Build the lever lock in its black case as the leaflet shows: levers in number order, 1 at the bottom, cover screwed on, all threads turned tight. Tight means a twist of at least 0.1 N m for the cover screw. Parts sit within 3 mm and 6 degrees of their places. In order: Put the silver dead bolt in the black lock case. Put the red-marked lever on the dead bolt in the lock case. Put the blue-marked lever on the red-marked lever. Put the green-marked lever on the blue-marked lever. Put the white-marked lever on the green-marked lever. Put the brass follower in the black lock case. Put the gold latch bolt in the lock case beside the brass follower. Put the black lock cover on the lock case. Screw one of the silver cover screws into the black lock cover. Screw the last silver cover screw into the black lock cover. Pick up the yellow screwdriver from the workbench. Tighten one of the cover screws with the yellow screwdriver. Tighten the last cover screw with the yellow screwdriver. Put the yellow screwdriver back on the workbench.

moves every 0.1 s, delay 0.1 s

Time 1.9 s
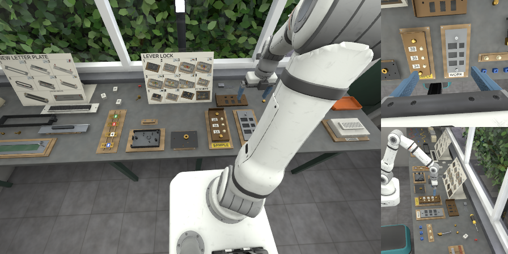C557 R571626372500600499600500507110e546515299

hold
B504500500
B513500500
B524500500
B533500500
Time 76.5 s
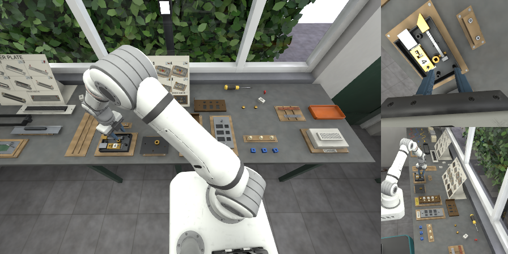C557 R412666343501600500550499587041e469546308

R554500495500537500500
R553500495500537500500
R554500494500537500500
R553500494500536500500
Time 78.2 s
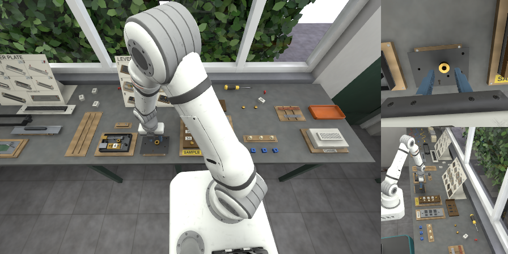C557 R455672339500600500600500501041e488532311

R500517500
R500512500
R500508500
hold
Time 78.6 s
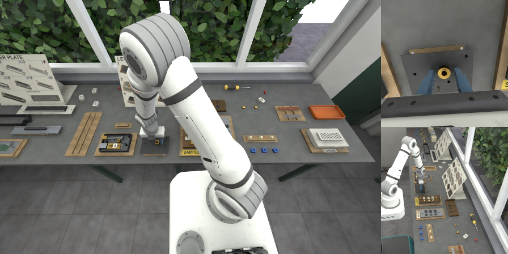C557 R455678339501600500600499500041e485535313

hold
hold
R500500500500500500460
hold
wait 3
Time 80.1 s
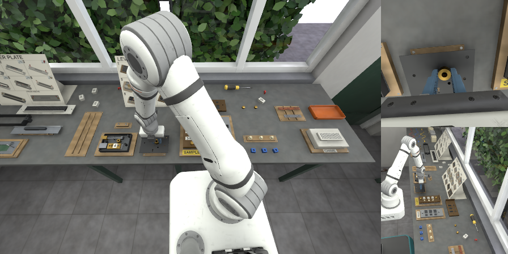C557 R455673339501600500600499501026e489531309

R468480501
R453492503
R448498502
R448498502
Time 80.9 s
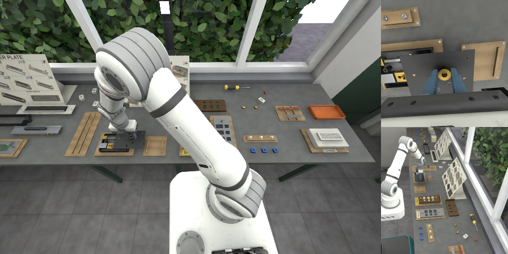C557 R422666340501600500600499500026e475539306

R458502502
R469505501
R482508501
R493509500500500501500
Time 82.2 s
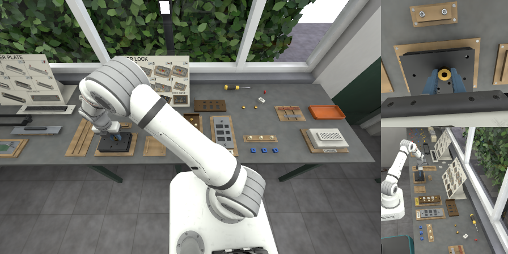C557 R403672341500600499600500500026e464551308

R500505500
R500504500
R500503500
hold
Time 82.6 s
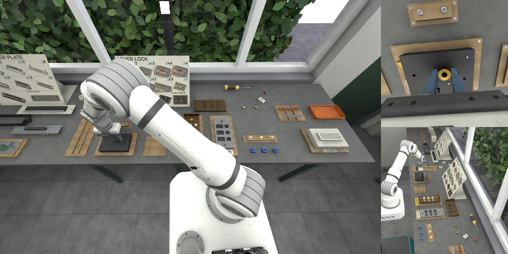C557 R403674341500600499600500500026e463552308

hold
R500501500500500501514
hold
hold
hold
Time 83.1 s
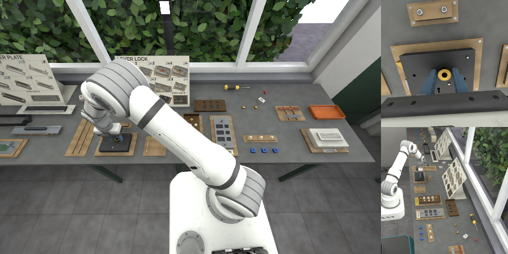C557 R403675341500600499600500500037e463553308

R500494500500500500485
R500485500500500499500
R501480504500492499500
R501480512500477500500
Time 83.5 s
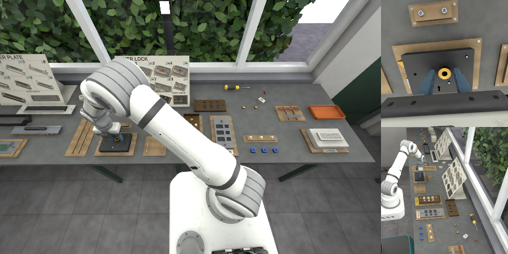C557 R403672341500600499600500500034e464551308

R502485520500463500500
R503493525500454500500
R503499527501449500500
R502500528501447500500
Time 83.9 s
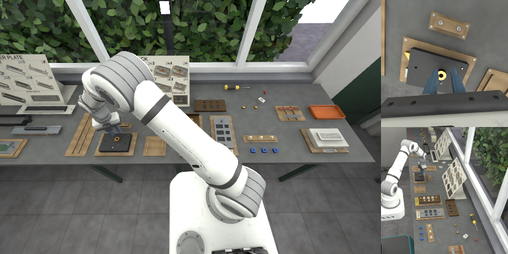C557 R404666348500600499589500545025e466550310

R502500528501447500500
R503500527500447500500
R503500527500447500500
R502500527501448500500
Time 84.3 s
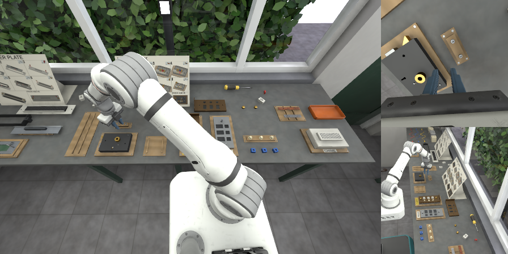C557 R405666360500600500534500594025e467554316

R502504523501456500500
R501508517500468500500
R501510510500481500500
R500509504500491500500
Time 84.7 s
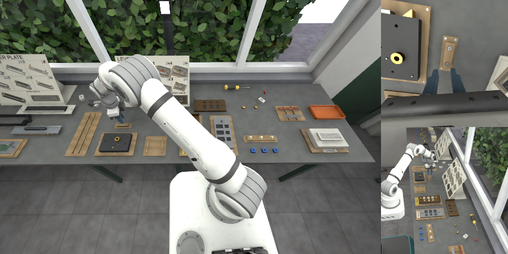C557 R405668370500600499469501595025e467560322

R500505500
hold
R500500500
R500500500
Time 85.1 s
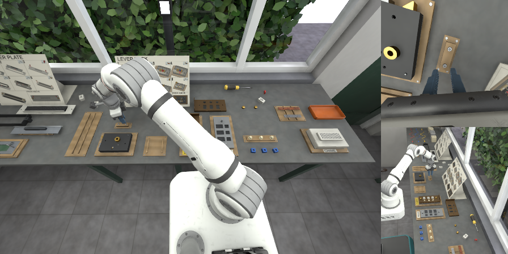C557 R405670370500600500465501594025e467560322

hold
R500504500501500501500
R500512500
R499518500
R499519500500501500500
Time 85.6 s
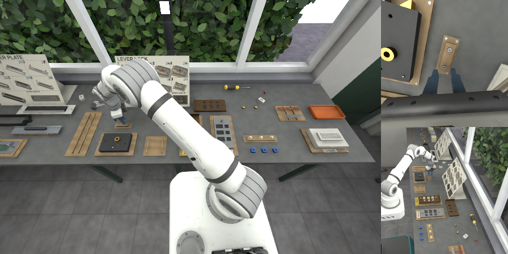C557 R405674370500600500465500594025e466561323

R500515500
R501511500
R500506500
hold
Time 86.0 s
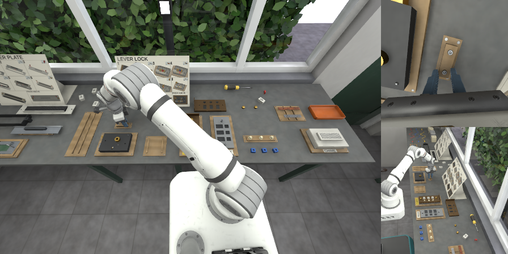C557 R405679370500600500466499594025e465565324

hold
R500500500500500500475
hold
hold
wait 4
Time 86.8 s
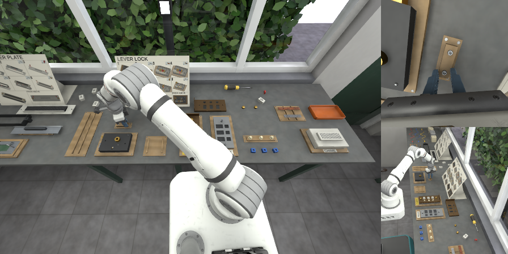C557 R405680370500600500466500594020e465565324

hold
hold
hold
R500495500
R500487500
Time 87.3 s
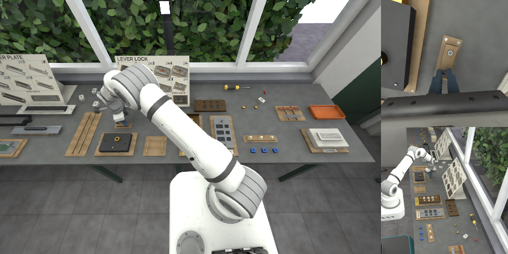C557 R405680370500600500466500594010e465565324

R500475498500498500500
R501464496500495500500
R503466489500483499500
R505479480500465499500
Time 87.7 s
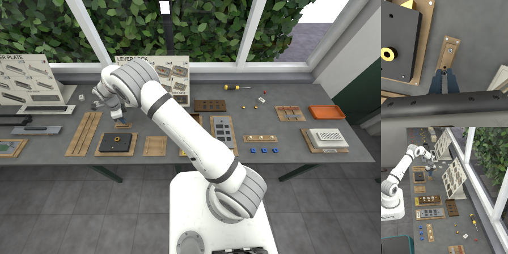C557 R405668369499600501461499592010e468557321

R506492472500452499500
R507498470500448500500
R508500469500447500500
R508500469500447500500
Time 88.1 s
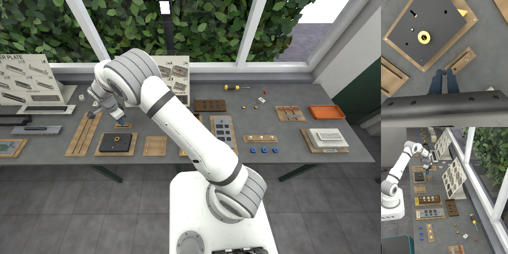C557 R408665360500600500417500556010e469551316

R507500470500447500500
R507500470500447500500
R507501470500447499500
R507501470500448500500
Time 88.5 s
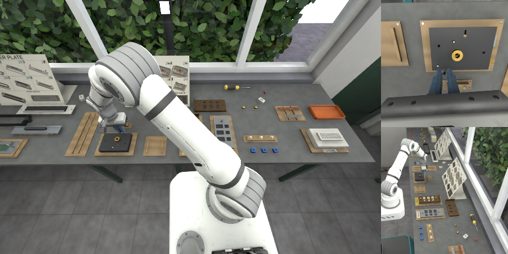C557 R411665347500600500402500483010e471545310

R506505475500456500500
R505510483500470500500
R502513491500484500500
R501511496500494500500
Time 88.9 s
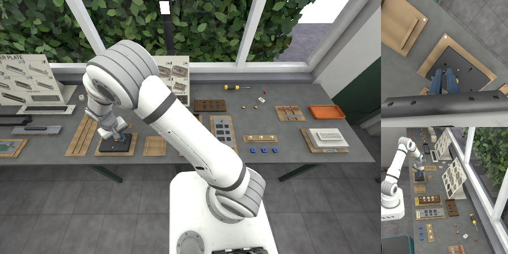C557 R413667337500600500430500429010e471542305

R500506499500498500500
hold
hold
hold
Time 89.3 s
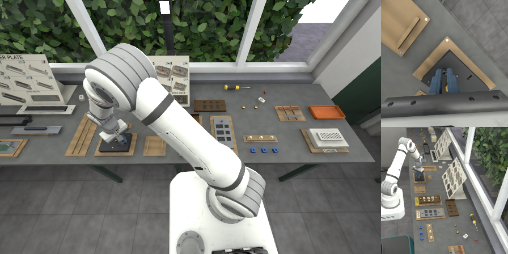C557 R414670336500600500434500425010e469543305

R500503501
R500506501
R500508501
R500507500
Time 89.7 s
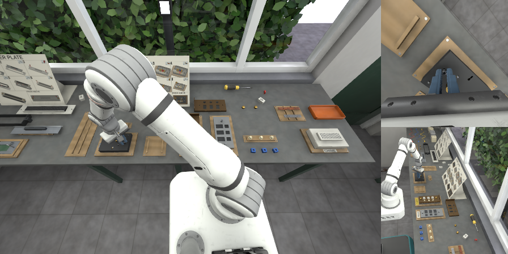C557 R414672336500600500434500425010e469545306

R500505500
R500503500
hold
R501502500
hold
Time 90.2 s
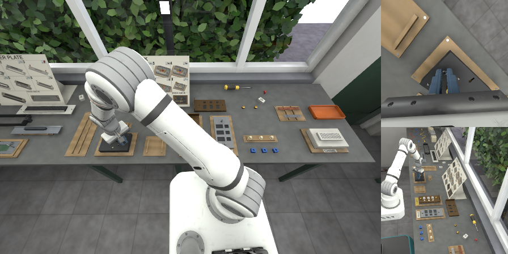C557 R413674336500600500434500425010e468546306

hold
R501502500500523500500
R501502500500546500500
R500502500499558500500
R500502500499559500500
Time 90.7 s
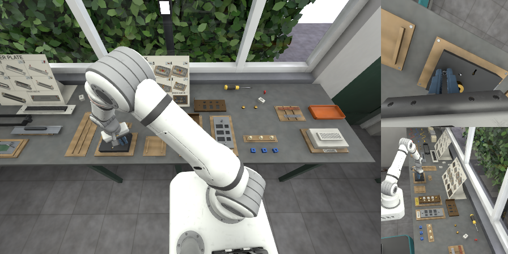C557 R413674336500600500410500457010e468545306

R500501500499559500500
R500501500500559500500
R500501500500559500500
R500501500499559500500
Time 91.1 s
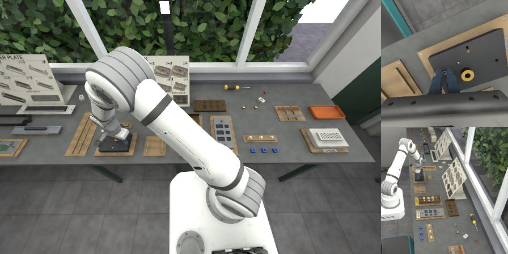C557 R414674336500600500412500548010e468545306

R499501500499559500500
R499501500499559500500
R499501500500559500500
R499501500500559500500
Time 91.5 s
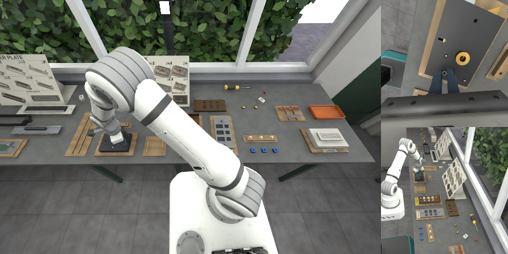C557 R414674336500600500467500594010e468546306

R499501501500559500500
R499501501500559501500
R499501501500559501500
R499501501499559501500
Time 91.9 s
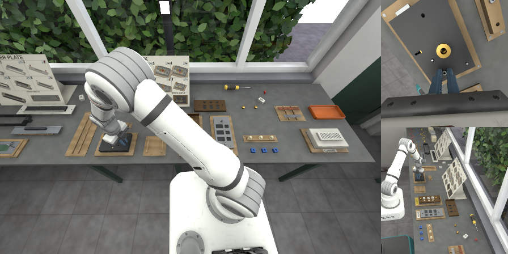C557 R414674336500600500548500588010e468546306

R499501501499559500500
R499501501500559500500
R499501501500558500500
R500501502500558501500
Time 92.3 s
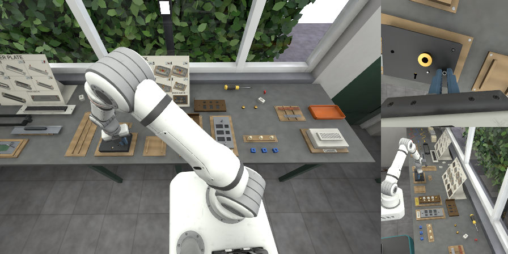C557 R414674336500600500599500513010e468546306

R500501502500559501500
R500501502500559500500
R500501502500559500500
R500501501500559500500
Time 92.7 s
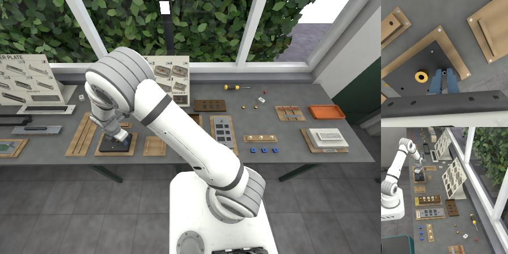C557 R414674336500600499583500444010e468546306

R500501501500559500500
R501501501500559500500
R501501501500559500500
R501501501500555500500
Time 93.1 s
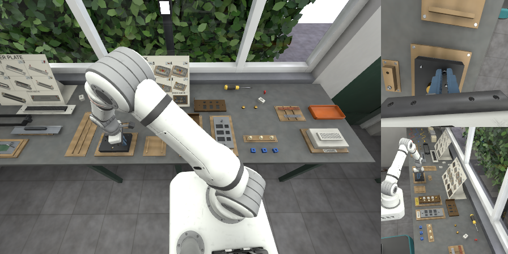C557 R414674336500600500503500400010e468546306

R501501501500535500500
R501501501500514500500
hold
hold
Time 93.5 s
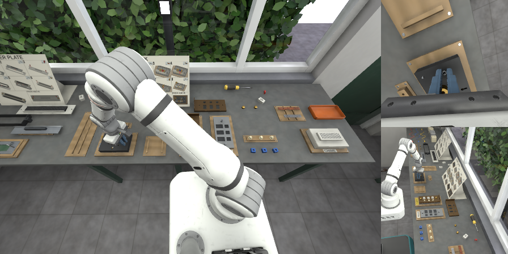C557 R413674336499600500472500404010e468545306

R501500501500500499510
R501500501500500499508
hold
R500500500
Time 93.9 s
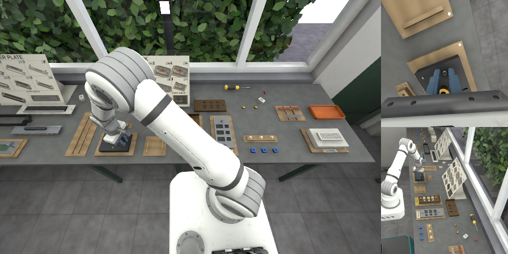C557 R414674336500600500471500404020e468546306

R500500499500496500500
R500500500500477500500
R500500500500456500500
R500500500501444500500
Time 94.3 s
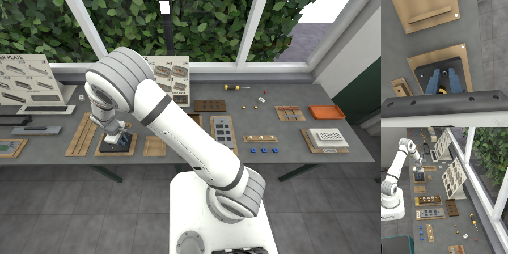C557 R414674336500600500502500400018e468546306

R500500500501442500500
R500500500500442500500
R500500500500442500500
R500500500500441500500
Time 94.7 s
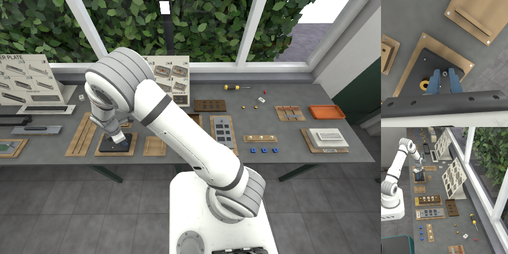C557 R414674336500600500568500427018e468546306

R500500499500441500500
R500500500500442500500
R500500500501442500500
R500500500501442500500
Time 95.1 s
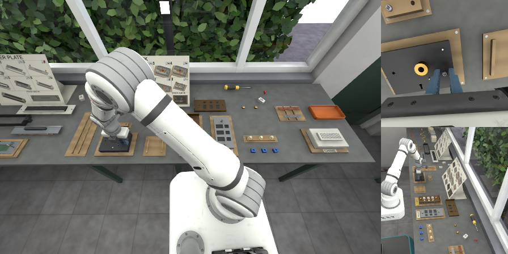C557 R414674336500600500600500502018e468546306

R500500499500442500500
R500500500500442499500
R500500500501441500500
R500500500501441500500
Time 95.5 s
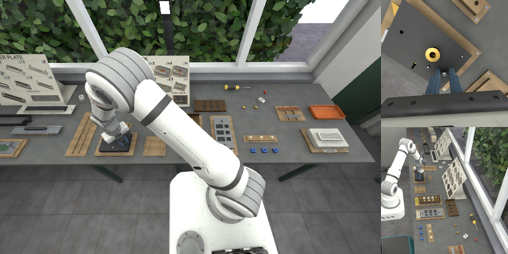C557 R414674336500600500566500575018e468546306

R501500500500442500500
R500500500500442500500
R500500500501442500500
R500500500501442500500
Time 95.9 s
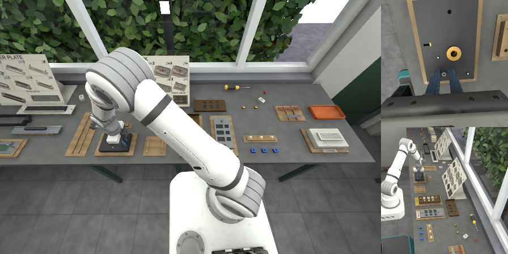C557 R414675336500600500488500599018e468546306

R500500500501442500500
R500500500500441500500
R501500499500441500500
R501500500501442500500
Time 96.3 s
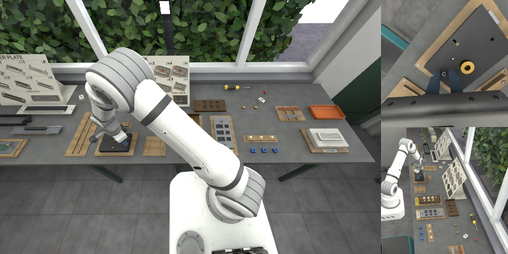C557 R414675336500600499418500558018e468546306

R500500500501442500500
R500500500501442500500
R500500500500442500500
R500500500500442500500
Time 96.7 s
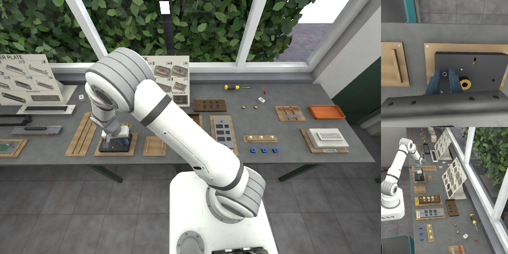C557 R414675336500600500402500478018e468546306

R500500500501445500482
R500500500501464500500
hold
hold
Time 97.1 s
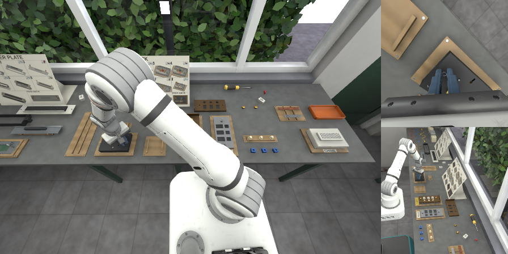C557 R414675336500600500434500425010e468546306

R500500500500504500500
R500500500500523500500
R500500500500544500500
R500500500500556500500
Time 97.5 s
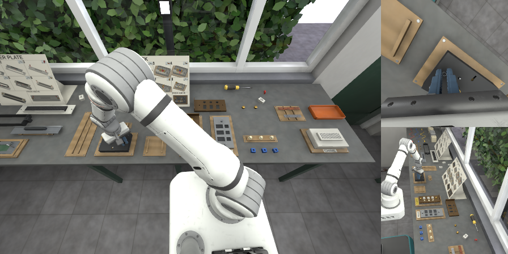C557 R414675336500600500419500441010e468546306

R500500500499558500500
R500500500499559500500
R500500500500559500500
R500500500500558500500
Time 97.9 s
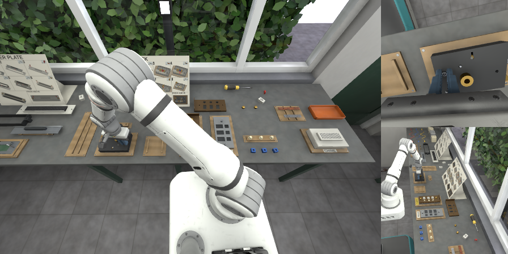C557 R414675336500600500402500520010e468546306

R500500500500558500500
R500500500500558501500
R500500500500558501500
R500500500499559500500
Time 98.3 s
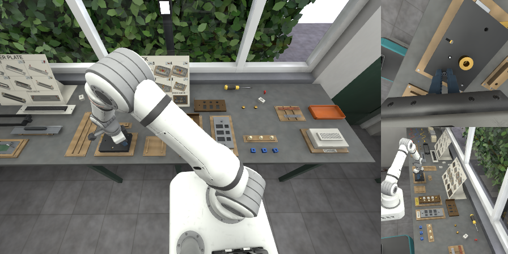C557 R414675336500600500448500586010e468546306

R500500500499559500500
R500500500500559500500
R500500500500558500500
R500500500500558501500
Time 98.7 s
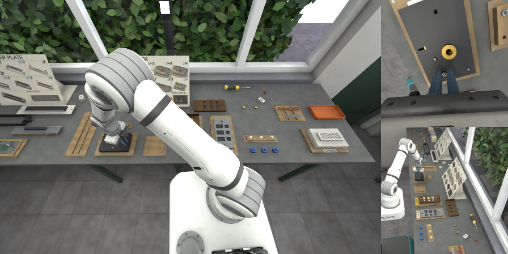C557 R414675336500600500539500592010e468546306

R500500500500558501500
R500500500499559500500
R500500500499559500500
R500500500500558500500
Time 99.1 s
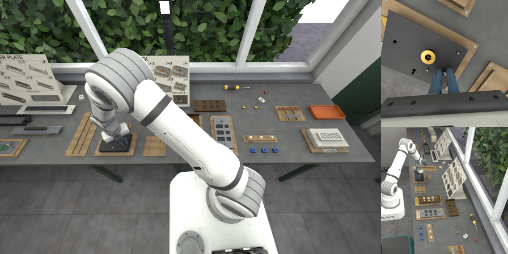C557 R414675336500600500591500542010e468546306

R500500500500558500500
R500500500500558501500
R500500500500558501500
R500500500500559501500
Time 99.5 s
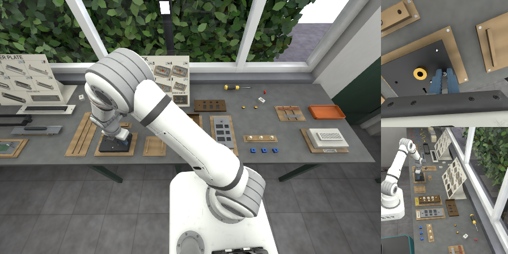C557 R414675336500600500592500462010e468546306

R500500500500559500500
R500500500499559500500
R500500500500558501500
R500500500500558501500
